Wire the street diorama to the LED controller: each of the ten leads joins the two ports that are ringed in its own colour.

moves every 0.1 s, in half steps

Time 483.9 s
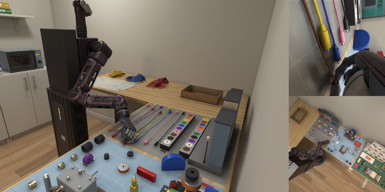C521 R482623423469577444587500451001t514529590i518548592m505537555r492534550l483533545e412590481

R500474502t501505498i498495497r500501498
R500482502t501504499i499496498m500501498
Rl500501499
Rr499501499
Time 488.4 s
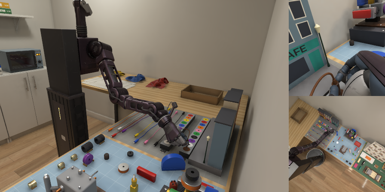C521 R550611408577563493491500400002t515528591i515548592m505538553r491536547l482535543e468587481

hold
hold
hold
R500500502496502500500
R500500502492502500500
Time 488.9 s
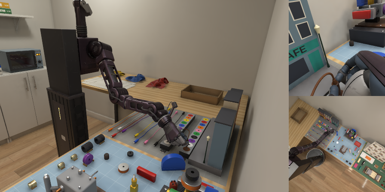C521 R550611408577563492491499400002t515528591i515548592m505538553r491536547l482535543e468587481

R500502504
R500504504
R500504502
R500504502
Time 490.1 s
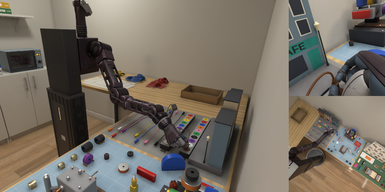C521 R550613408577563490490496401002t516528591i515548591m505538553r491536547l482535543e468587482

Rt501515492i502486492
Rt501517491i501485490
Rt502517490
hold
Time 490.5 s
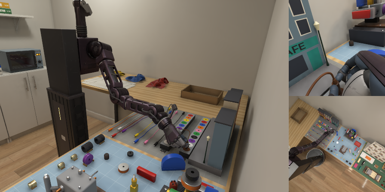C521 R550613408577563490490496401002t516528591i515548592m505538553r491536547l482535543e468587482

R498504504500500504500
R498506504500500510500
R498510504502500512500
R500514504502500512500
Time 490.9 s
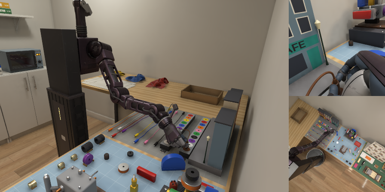C521 R550613408575565490491496401002t516529591i515548592m505538553r491536547l482535543e469586481

R498514504502502510500
hold
hold
Rt498516492i504484489
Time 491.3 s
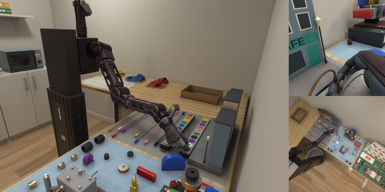C521 R550614408572569490490496401001t519529590i515549592m505538553r491536547l482535543e470586481

hold
hold
hold
hold
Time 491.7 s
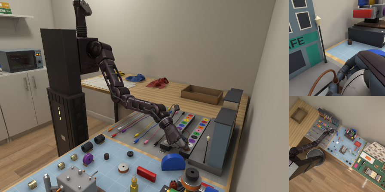C521 R550615408572569490490496401001t519530590i515549592m505538553r491536547l482535543e470586481

R500506504500500504500t497515491i504483488
R500508504500500506500
R500508508502500506500
R500508512502500506500
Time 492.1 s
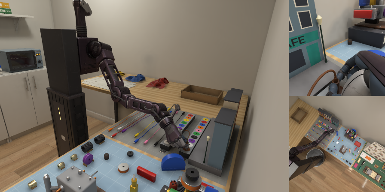C521 R550615408570571490490495401001t518530590i515549592m505538553r491536547l482535543e470585481

R500510506502500506500
R498510500
R498510502
R498510506502500502500
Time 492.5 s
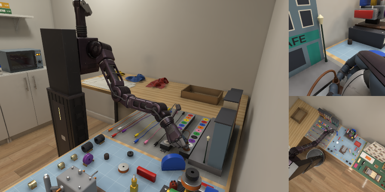C521 R550615408568572490491495401001t518530590i515549592m505538553r491536547l482535543e471585481

hold
hold
R498504506t497511494i503486491
R498500506t499504498i501495497
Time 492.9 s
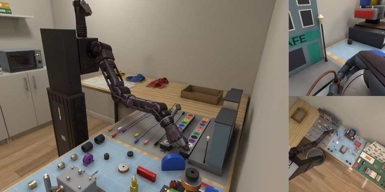C521 R550615408568573490491495401001t517530590i515549592m505538553r491536547l482535543e471585481

R498498504502500506500t500499500i500501500
R498496504504498514500t501497500i500503500
R500492502503494524500t501496500i500504500
R500488500503492530500
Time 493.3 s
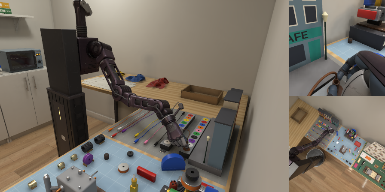C521 R549614408558581494494497400006t518526590i515553592m505538553r491536547l482535543e472582479

R500484500505490534500t499499500m500500502r500500501l500500501
R500484502505490536500t498499500m500500505r500499504l500498502
R500484502503490538500r500497504l501498505
R500488500501490536500t498500501m500500505r500498505l500499503
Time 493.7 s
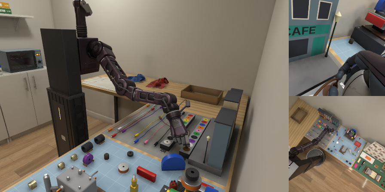C521 R549612408535594500502499400008t516525590i515554592m505537558r492534551l482533546e478573475

R500490502501492528500m500499504r500500503
R498492502501496518500t499500500m500499504r500500503l500500501
hold
Rr500500502l500500501
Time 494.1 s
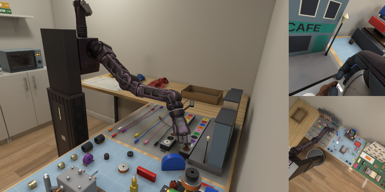C521 R548611408524597501505500400007t515525590i515554592m505536562r492534555l482534548e482565473

Rl500500501
Rr500500501l500500501
hold
Rl501500501
R498498506
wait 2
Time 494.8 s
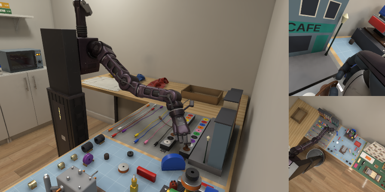C521 R548611408524597501504500400007t515525590i515554592m505536562r492534555l482533550e482566473

Rl500499501
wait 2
R498500506t500504500i500495500
R500502508
Ri500495500
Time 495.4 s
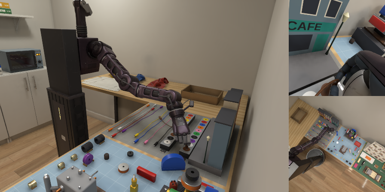C521 R549612409524597501504500400003t515528590i515550592m505536562r492534555l482533550e482566474

Rt500502500i501495500
Rt500502500i501495500
Rt500502500i501495499
Rt500499500i500499499
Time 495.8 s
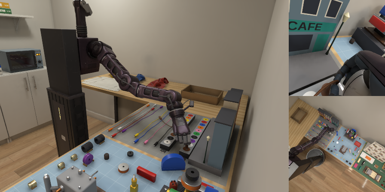C521 R549612409524597501504500400000t515530591i516546593m505536562r492534555l482533550e482566474

Rt500502498i500496497
Rt500506497i501493496m500500498r500500498l500500498
R500502500t501508496i502491495m500500497l501500498
R500504498i502492496r500500497
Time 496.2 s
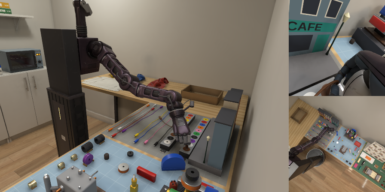C521 R549612408525597501504500400000t515529590i516545591m505536560r492534554l482533549e483566474

R498510500m500500497l501501498
R500516502r500500498
R498518502i498493496m500500497r500500498l500500498
R496522502500500502500r500500498l500500498
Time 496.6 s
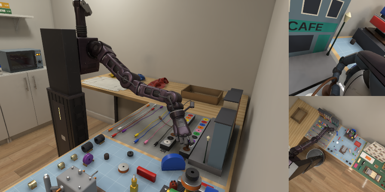C521 R549612408525597501505500400000t514530589i519545591m505536557r492534551l482533546e484564474

hold
Rm500500498r500500498l500500498
hold
hold
R494520502m500501498r500501498l500501499
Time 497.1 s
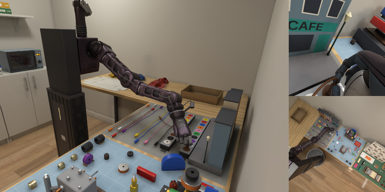C521 R549613408525597500505499400000t513529589i517545591m505536554r492534549l482533544e485563474

R492522502
hold
R490522502
hold
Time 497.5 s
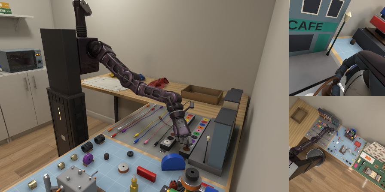C521 R549613408525597500505499400000t513529589i517545591m505537553r492534548l482534543e485563474

hold
Rr500501499l500501499
hold
Rt501506499i500494498r500501500
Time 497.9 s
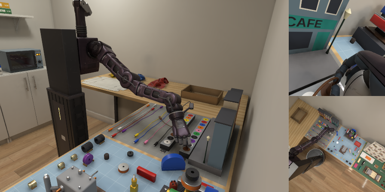C521 R549614407525597501505499400000t514529589i517545591m505537553r492535547l482535542e484563474

R498506504t501502499i500498499r500500501l500500501
R496500504t500499500i500501500r500499501l500499501
R494492504t500496500i500503500r500499500
R490482504t500494501i500505500
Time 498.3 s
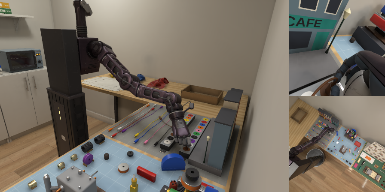C521 R548613407524597501505500400003t514527589i517547591m505537553r492534548l481534543e483565474

R478468503500498500500t500496500i500507500m500500501r500500501l500500501
R466452503500494502500t501499501i499506501m500499505r500500503l501498502
R464430503500486506500i498504501m500498506r500499503l501499504e459510475
R466416507498480510500t500501501i498502501m500499506r500499505
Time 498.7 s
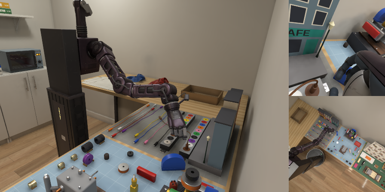C521 R543604407522597502510500400008t515525590i516553591m505536557r492534550l482533545e475570470

R467430517498480510500m500500505l500500502
R465452525498482506500r500500503l500500501e451496470
R465466529498484506500l500500501e422468446
R461472533500484506500r500500502l500500501e412446435
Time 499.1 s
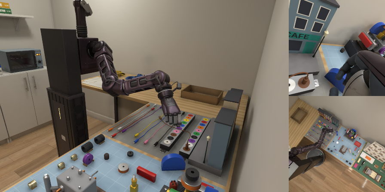C521 R534591412516599503524499403008t514525590i515554592m505536562r492533554l482533548e463568463

R444478550500478506500l500500501e400448443
R432482570500472506500l500500501e389458459
R438490576502466502500l500500502e403480479
R460500571504462498500e428502496
